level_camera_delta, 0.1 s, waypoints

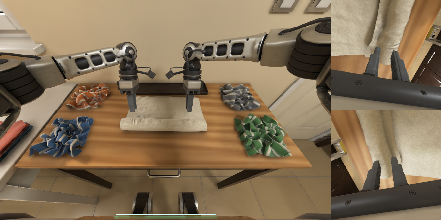R 99 369 327, 0 90 -43, -1 43 90, 22. L -135 367 324, 1 90 -44, 2 -44 -90, 22. Base. Head 0 50. Camera 1253, 0 76 65, 100 0 0

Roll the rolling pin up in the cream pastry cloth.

R501486507 L500487507501500500500 E500499
